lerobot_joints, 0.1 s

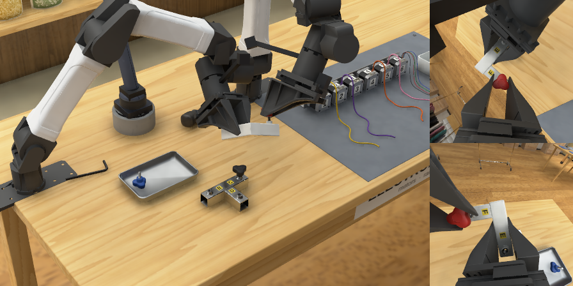R joints 76 39 77 76 152 -100, 324 62 145, 84 -30 -45, -15 -92 35, 25. L joints 13 1 101 61 59 39, 331 121 171, 13 -56 -82, -31 76 -57, 29. Camera 1216 -700 986, -63 49 -60, 60 80 2
{"right_j1.pos": 76.4, "right_j2.pos": 38.6, "right_j3.pos": 77.3, "right_j4.pos": 76.3, "right_j5.pos": 152.4, "right_j6.pos": -99.6, "right_grip.pos": 33, "left_j1.pos": 13.4, "left_j2.pos": 0.8, "left_j3.pos": 101.1, "left_j4.pos": 60.7, "left_j5.pos": 58.9, "left_j6.pos": 39.0, "left_grip.pos": 38}

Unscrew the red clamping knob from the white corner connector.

{"right_j1.pos": 76.4, "right_j2.pos": 38.6, "right_j3.pos": 77.3, "right_j4.pos": 76.3, "right_j5.pos": 152.4, "right_j6.pos": -99.6, "right_grip.pos": 19, "left_j1.pos": 8.1, "left_j2.pos": -7.5, "left_j3.pos": 117.1, "left_j4.pos": 45.3, "left_j5.pos": 49.4, "left_j6.pos": 62.1, "left_grip.pos": 34}
